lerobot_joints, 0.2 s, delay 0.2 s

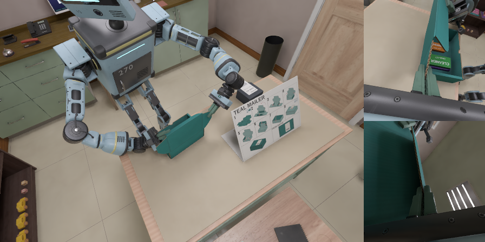R joints 85 40 -112 89 -103 -71 43, 546 -120 194, 57 63 53, -72 7 69, 2. L joints 92 29 -70 62 117 -73 -74, 604 105 180, -9 -76 -64, -99 11 1, 2. Torso joints 442. Base. Camera 995 -343 917, -50 35 -79, 67 74 -10
{"right_j1.pos": 85.3, "right_j2.pos": 40.0, "right_j3.pos": -111.7, "right_j4.pos": 88.6, "right_j5.pos": -102.7, "right_j6.pos": -70.6, "right_j7.pos": 43.2, "right_grip.pos": 2, "left_j1.pos": 92.2, "left_j2.pos": 29.5, "left_j3.pos": -69.5, "left_j4.pos": 62.4, "left_j5.pos": 117.3, "left_j6.pos": -72.8, "left_j7.pos": -73.8, "left_grip.pos": 2, "t1.pos": 441.8, "forward.pos": 0.0, "left.pos": 0.0, "turn_left.pos": 0.0}

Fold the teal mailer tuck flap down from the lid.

{"right_j1.pos": 86.8, "right_j2.pos": 45.7, "right_j3.pos": -109.9, "right_j4.pos": 103.0, "right_j5.pos": -86.6, "right_j6.pos": -61.6, "right_j7.pos": 40.1, "right_grip.pos": 0, "left_j1.pos": 92.4, "left_j2.pos": 29.6, "left_j3.pos": -69.6, "left_j4.pos": 62.2, "left_j5.pos": 117.2, "left_j6.pos": -73.0, "left_j7.pos": -73.4, "left_grip.pos": 0, "t1.pos": 441.7, "forward.pos": 0.0, "left.pos": 0.0, "turn_left.pos": 0.0}
